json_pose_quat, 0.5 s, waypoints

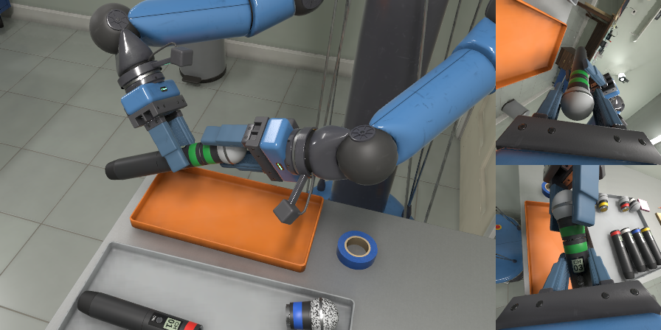R 368 -349 128, 48 56 -68, 87 -19 46, 35. L 364 -291 156, -25 -92 -31, 23 -37 90, 52. Camera 882 -159 645, -70 -12 -70, -17 98 0
{"right": {"position": [0.368, -0.349, 0.128], "rotation": [0.036, -0.659, -0.637, -0.399], "gripper": 0.035}, "left": {"position": [0.364, -0.291, 0.156], "rotation": [0.561, 0.809, 0.023, -0.171], "gripper": 0.052}}

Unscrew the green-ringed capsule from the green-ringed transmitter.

{"right": {"position": [0.368, -0.349, 0.129], "rotation": [0.035, -0.659, -0.637, -0.399], "gripper": 0.025}, "left": {"position": [0.365, -0.292, 0.158], "rotation": [0.538, 0.684, 0.334, -0.363], "gripper": 0.038}}
